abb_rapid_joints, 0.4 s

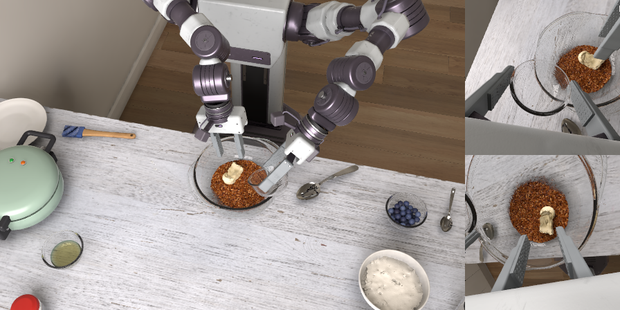R joints 140 -4 -128 79 -40 46 8, 558 80 887, 18 21 -96, -1 -98 -22, 46. L joints -35 141 38 91 -22 35 69, 635 187 944, 46 -54 -70, -86 -8 -50, 96. Torso joints 427. Camera 1274 301 1923, -56 -17 -81, -25 97 -3
T_ROB_R: MoveAbsJ [139.6,-4.2,-127.6,78.6,-39.6,45.9,8.4], vmax, fine, tool0;
T_ROB_R: g_MoveTo 45.7;
T_ROB_L: MoveAbsJ [-35.0,141.1,38.5,91.0,-22.0,34.7,68.9], vmax, fine, tool0;
T_ROB_L: g_MoveTo 96.0;
Set_torso [427.2];

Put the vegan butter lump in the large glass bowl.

T_ROB_R: MoveAbsJ [145.6,-4.7,-128.7,72.4,-42.2,56.6,4.9], vmax, fine, tool0;
T_ROB_L: MoveAbsJ [-39.7,134.9,40.7,82.0,-20.8,43.7,76.2], vmax, fine, tool0;
T_ROB_L: g_MoveTo 86.0;
